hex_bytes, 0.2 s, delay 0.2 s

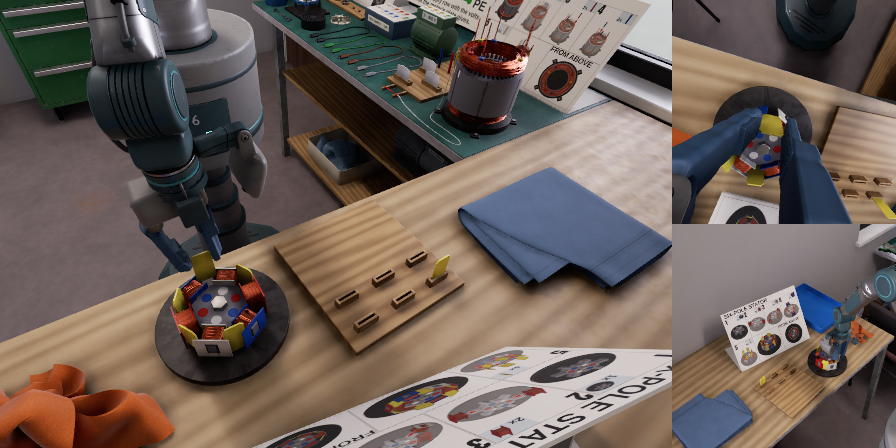R -174 457 392, 7 100 5, 86 -9 51, 29. Camera 1358, 2 71 70, 100 -3 0

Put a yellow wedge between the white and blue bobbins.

8007F8874800800800BEE
